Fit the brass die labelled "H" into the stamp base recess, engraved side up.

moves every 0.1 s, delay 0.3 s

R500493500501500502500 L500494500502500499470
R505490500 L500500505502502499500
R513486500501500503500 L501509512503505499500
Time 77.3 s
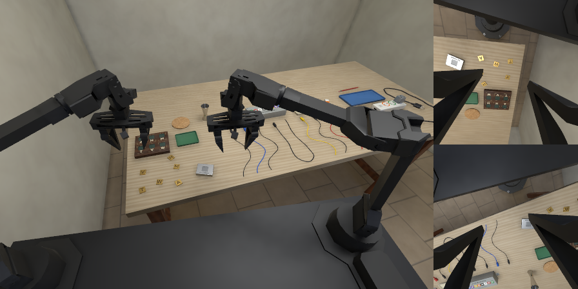C546 R511611351501600500401501487066 L438610352499600499401499488066

R522484501502500504500 L502520521504510498500
R530481502 L503529529505514498500
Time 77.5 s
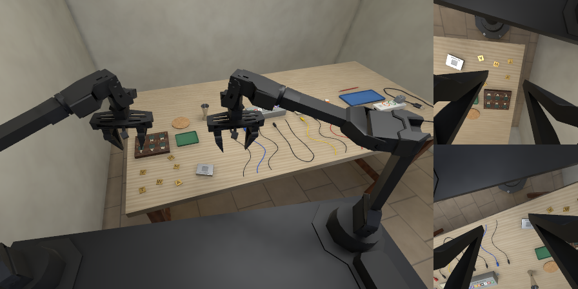C546 R511611351501600500401501487066 L438610352499600499401499488036

R533482503 L504533534506516498500
R534485502 L505535537507516498500
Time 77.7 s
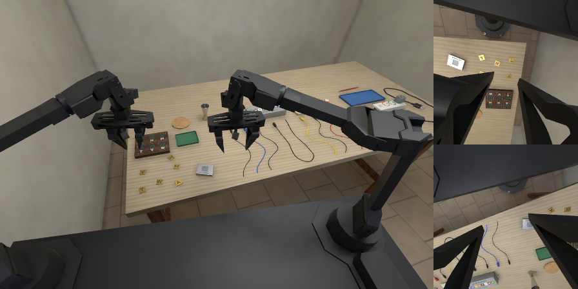C546 R513611351502600499401502487066 L439612354500600501400500494036

R529487501 L506536537507516497500
R522488501 L506537538507517497500
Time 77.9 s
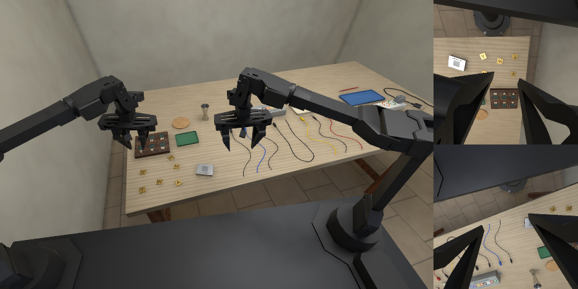C546 R518609351501600500401501487066 L439618360501600503400501503036

R514490500 L506536537507517497500
L507535536507517497500
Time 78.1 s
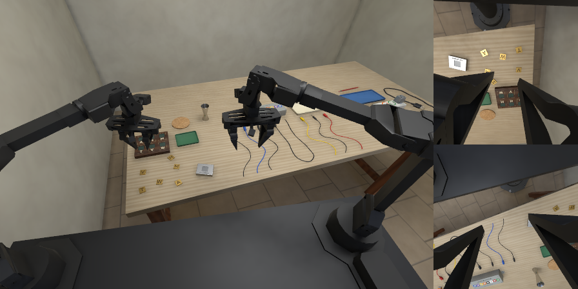C546 R523608352500600500401500487066 L440624365503600507401502513036

L509533536507516496500
L510531537508517496500
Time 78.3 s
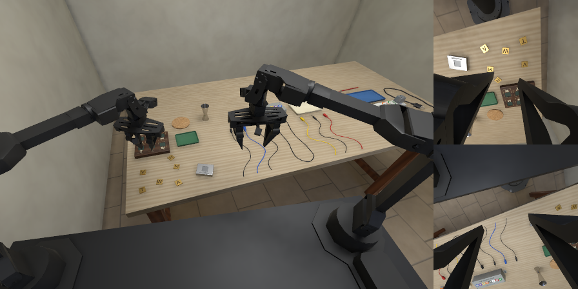C546 R525608352500600500401500487066 L441631371505599510403502524036

L510531538508517496500
L511531539509517495500
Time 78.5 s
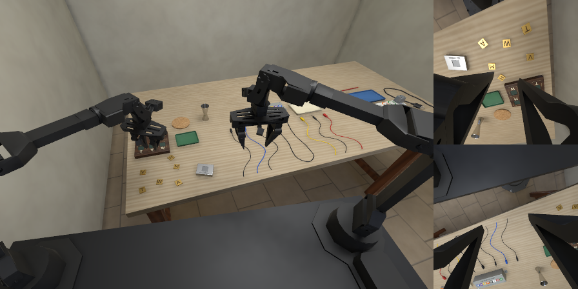C546 R526608352500600500401500487066 L443637377507599512406503534036

L512532538509516495500
L512534536509516495500
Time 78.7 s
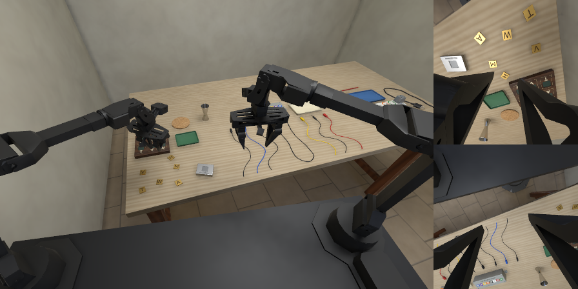C546 R526608352500600500401500487066 L444643382510598515410503544036

L511533533508514496500
L510532529507511497500
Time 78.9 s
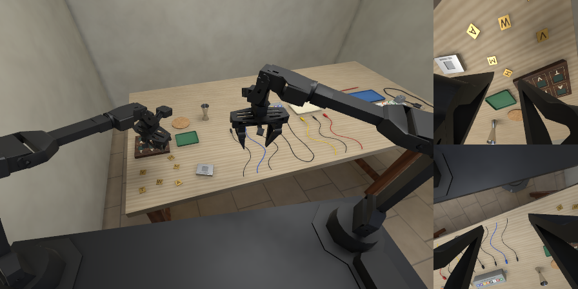C546 R526608352500600500401500487066 L446650388513598517415503553036

L508527525505507497500
L507520520
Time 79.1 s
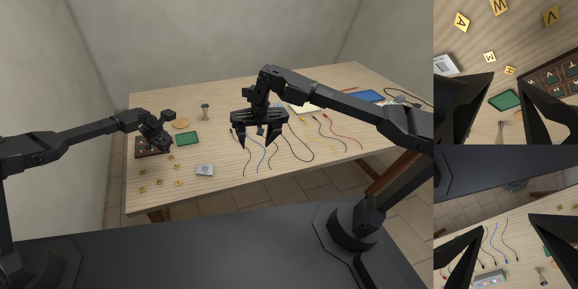C546 R526608352500600500401500487066 L447657392517597519420502560036

L506511516
L506503512
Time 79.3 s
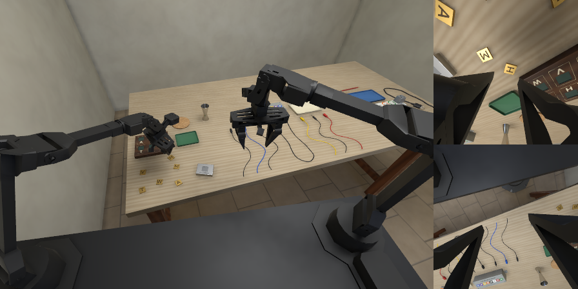C546 R526608352500600500401500487066 L448664396518596520424501565036

L506497509
hold
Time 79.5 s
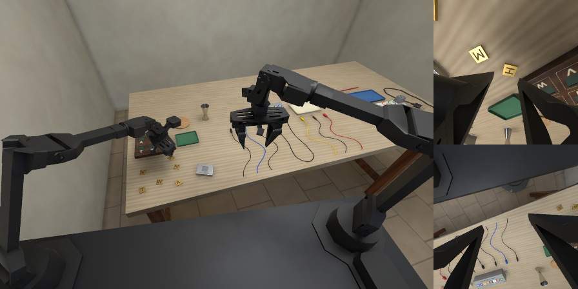C546 R526608352500600500401500487066 L448668398519596520424501565036

hold
L504491506
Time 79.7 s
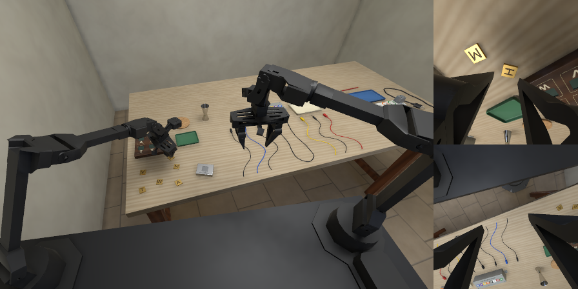C546 R526608352500600500401500487066 L449669398519596520424501565036

hold
hold
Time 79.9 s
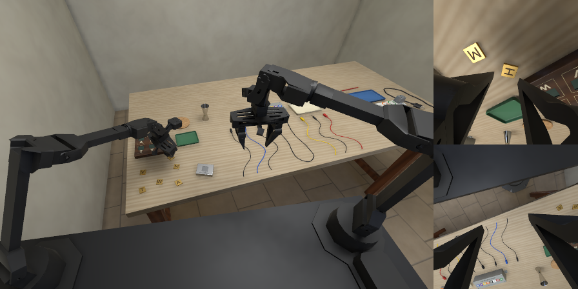C546 R526608352500600500401500487066 L449669398519596520424501565036

hold
L504493507
L504496508503499498500
L503501509503498498500
L502504509
L500507507502498498500
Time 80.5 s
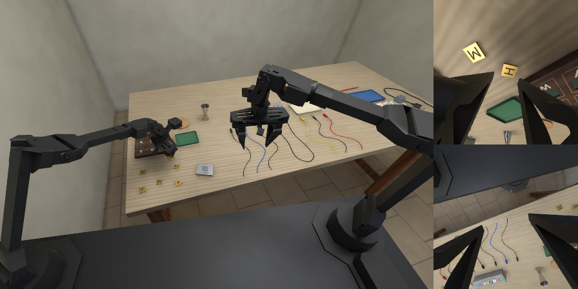C546 R526608352500600500401500487066 L449669399519596520424501565036

L499508506
L499507505
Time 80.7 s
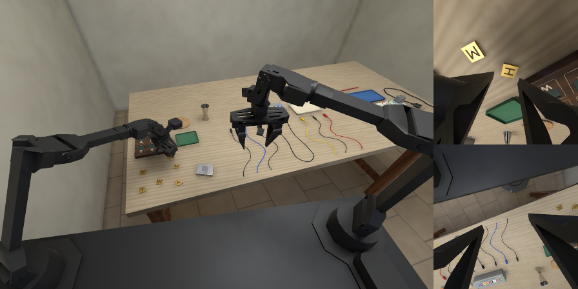C546 R526608352500600500401500487066 L449671399519596521424501565036

L499505503
hold
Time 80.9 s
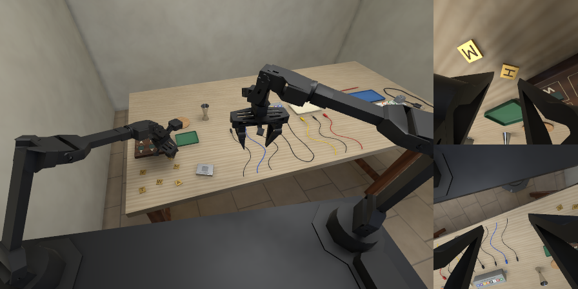C546 R526608352500600500401500487066 L449673400520596521423501564036

hold
hold
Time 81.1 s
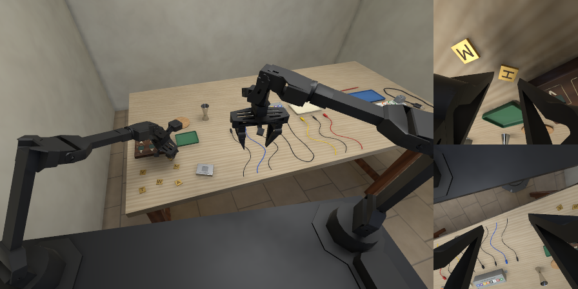C546 R526608352500600500401500487066 L449675400520596522423502564036

hold
hold
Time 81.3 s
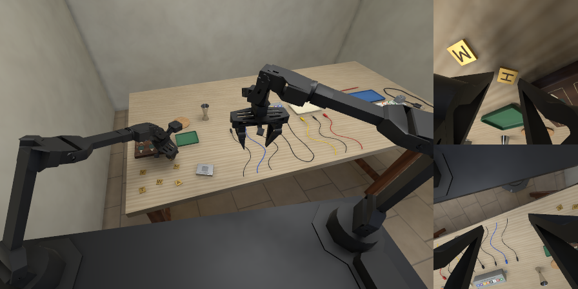C546 R526608352500600500401500487066 L449675400520596522423502564036

L501496502500500499481
hold
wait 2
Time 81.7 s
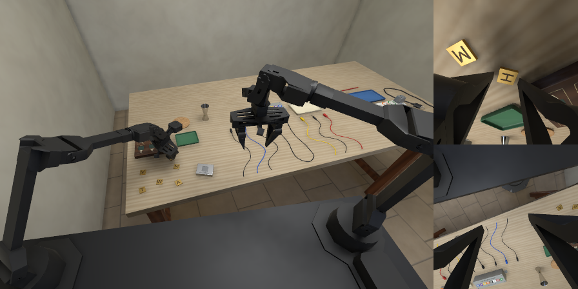C546 R526608352500600500401500487066 L449675400520596522423502564036

L503484503502499499500
L508464504504498498500
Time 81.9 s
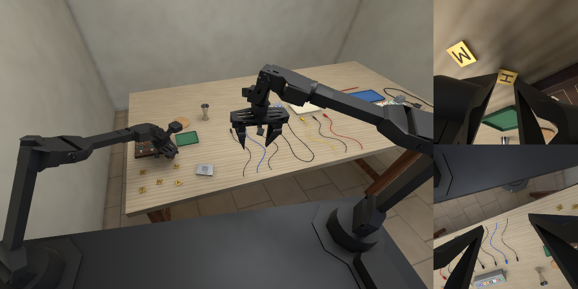C546 R526608352500600500401500487066 L449676400520596521423502564024

L516450501504494498490
L525440496505489498500
L533444489504486498500
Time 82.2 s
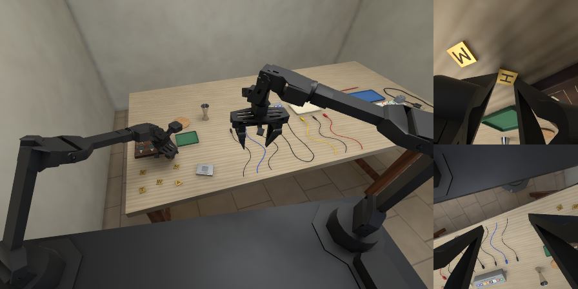C546 R526608352500600500401500487066 L449676400519596520422502563024

L537460482502484500500
L539472479501483501500
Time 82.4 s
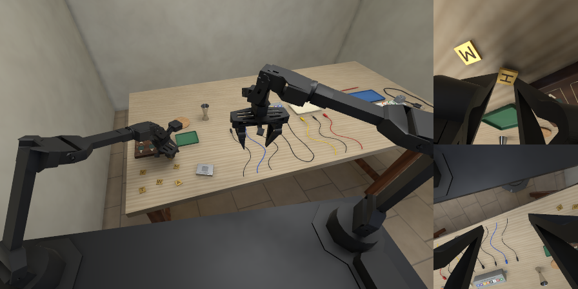C546 R526608352500600500401500487066 L451670399517596521418502558024

L540475480501482501500
L540481481501482501500
